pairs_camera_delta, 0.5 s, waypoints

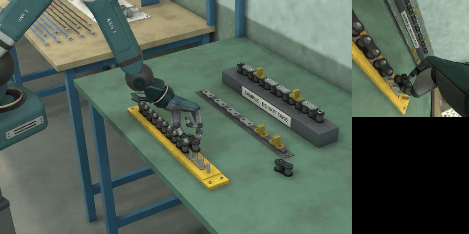R 46 57 1625, 25 95 17, 86 -30 41, 12, tips 15 28 124, 15 64 126, 6 45 62. Base. Camera 950, -5 -86 -50

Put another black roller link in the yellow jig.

position x=+2 y=+5 z=+1 rotation rx=+0.0 ry=+0.1 rz=+0.0 grip=-12 thumb thumb_x=+1 thumb_y=+8 thumb_z=-2 index index_x=+1 index_y=-8 index_z=-2 middle middle_x=+0 middle_y=+0 middle_z=+0 | base forward=+0 left=+0 turn_left=+0.0
